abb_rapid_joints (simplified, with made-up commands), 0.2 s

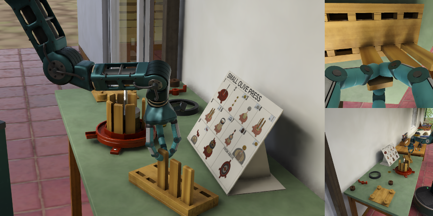R joints 73 20 76 28 -100 69, 237 -411 138, -9 -25 -97, -75 -62 23, 4, tips 0 -6 148, 6 3 150, -16 9 152. Torso joints 834. Base. Camera -813 -987 723, 82 46 -35, 50 -87 3
MoveAbsJ [72.6,20.4,76.2,27.9,-100.1,68.7], v10, fine, tool0;
g_MoveTo 4.5;
Set_thumb [0.0,-6.1,148.4];
Set_index [5.8,3.3,149.9];
Set_middle [-16.3,9.4,152.5];
Set_torso [834.3];
Set_base [0.0,0.0,0.0];

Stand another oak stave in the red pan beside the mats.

MoveAbsJ [73.2,21.8,78.2,29.7,-104.8,70.9], v150, fine, tool0;
g_MoveTo 30.9;
Set_thumb [0.0,15.4,132.5];
Set_index [-25.8,-14.8,118.9];
Set_middle [23.0,-13.7,119.6];
